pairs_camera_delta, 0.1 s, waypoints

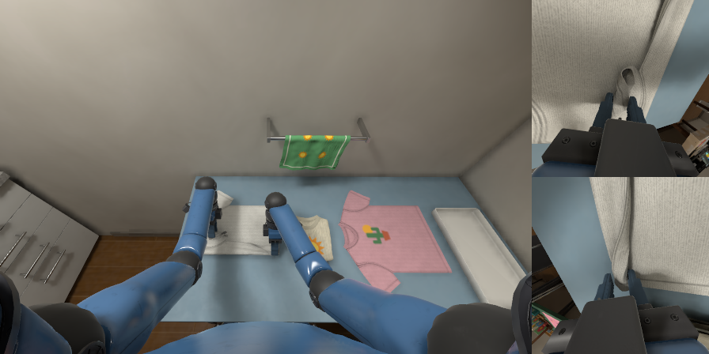R 35 292 841, 0 90 44, 1 -44 90, 28. L -227 234 885, 0 89 45, -1 45 -89, 28. Base. Head 0 52. Camera 866, 0 -62 -78

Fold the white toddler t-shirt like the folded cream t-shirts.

R: position x=+1 y=-8 z=+3 | L: position x=+0 y=-8 z=+3 | base forward=+0 left=+0 turn_left=+0.0 | head pan=+0.0 tilt=+0.1
